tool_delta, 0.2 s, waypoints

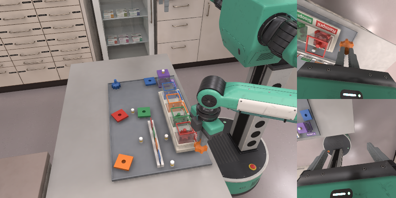R 65 399 1198, 0 100 0, -19 0 98, 110. L 158 601 474, -1 100 0, 39 0 -92, 12. Base. Camera 716, -2 66 75, 100 3 0

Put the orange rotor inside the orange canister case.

R500500500 L502478463500500506495 B500500500
